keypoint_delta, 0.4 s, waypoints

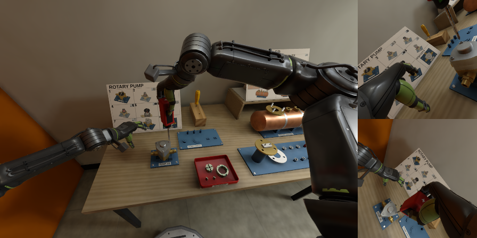R -43 258 365, -2 100 -2, -61 0 79, 35, tips 23 23 124, 20 74 126, 2 73 126, -13 65 122, -28 85 110. L -209 468 409, 14 94 31, -40 34 -85, 92, tips 15 7 124, 23 -100 126, 6 -100 125, -10 -40 66, -21 -39 60. Base. Head -8 40. Camera 556, 0 65 76, 100 0 0

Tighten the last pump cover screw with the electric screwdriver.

R501507500489501512507501488t497535487i499475493m501486495r500500500 L500500500502499504498502496t500500500m500500500r500500500l500500500 B500500500
